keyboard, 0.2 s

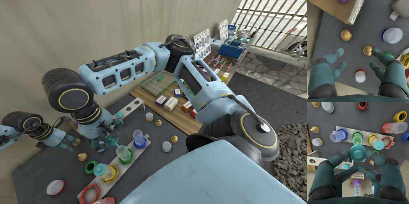R -162 355 146, 0 100 0, -51 0 -86, 32, tips 19 -23 130, 19 25 131, -19 6 126, -19 -6 125. L -425 521 171, 1 100 0, 98 -1 -21, 61, tips 19 38 131, 19 -39 131, -19 -38 131, -19 38 131. Base. Camera 628, 0 76 65, 100 0 0

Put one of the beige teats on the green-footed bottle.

R> x15 L> a18 f9 w13 e16 x1
